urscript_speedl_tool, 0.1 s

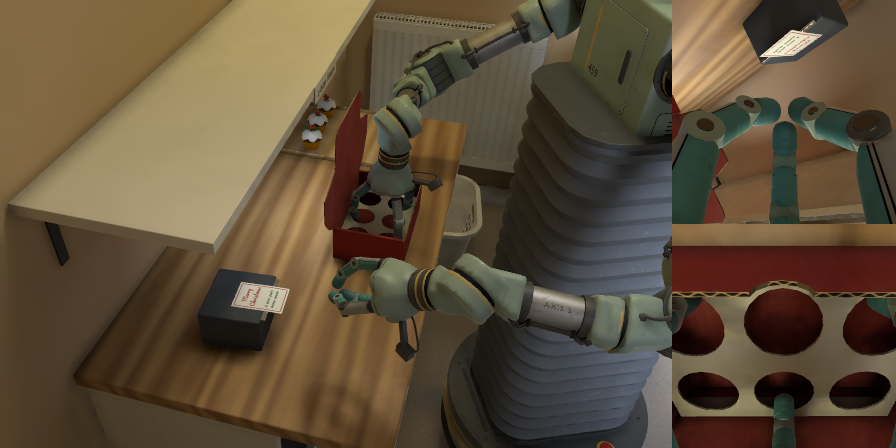R 111 848 1042, -4 100 2, -71 -1 -70, 118, tips 0 -68 147, 58 34 147, -57 33 147. L 13 722 707, -73 50 46, -54 0 -84, 8, tips 0 12 147, 10 -6 147, -10 -5 147. Base. Camera 886, 0 64 77, 100 -1 0

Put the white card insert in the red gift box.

speedl(in_tool([0.005, 0.003, 0.014, 0.00, 0.00, 0.00]), a=5) # right
rq_move(13) # right
set_thumb([0.000, 0.000, 0.000]) # right
set_index([0.000, 0.000, 0.000]) # right
set_middle([0.000, 0.000, 0.000]) # right
speedl(in_tool([0.000, 0.000, 0.000, 0.00, 0.00, 0.00]), a=5) # left
rq_move(240) # left
set_thumb([0.000, 0.000, 0.000]) # left
set_index([0.000, 0.000, 0.000]) # left
set_middle([0.000, 0.000, 0.000]) # left
set_base([0.000, 0.000, 0.00])
